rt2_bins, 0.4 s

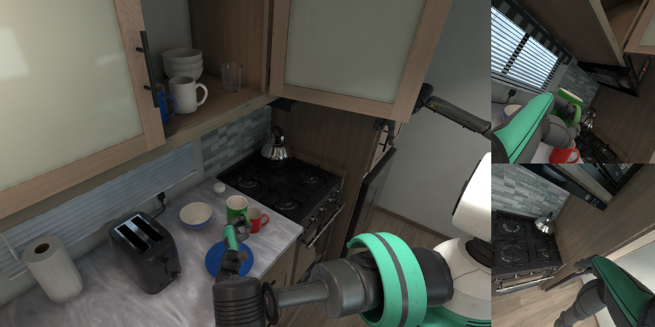R 585 -81 469, 0 0 -100, 100 0 0, 96, tips 15 -12 123, 21 106 124, 4 106 125, -13 107 122, -28 104 102. L 388 453 236, 70 -70 -16, -69 -59 -42, 3, tips 16 -40 122, 22 -58 124, 7 -57 124, -10 -43 56, -22 -42 51. Camera -325 522 983, 82 -7 -56, -8 -100 0

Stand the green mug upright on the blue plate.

0 128 128 128 128 128 128 0 128 128 128 128 128 128 128 128 128 128 128 128 128 128 128 113 143 58 127 127 159 255 128 128 128 128 128 128 128 128 128 128 128 128 128 128 128
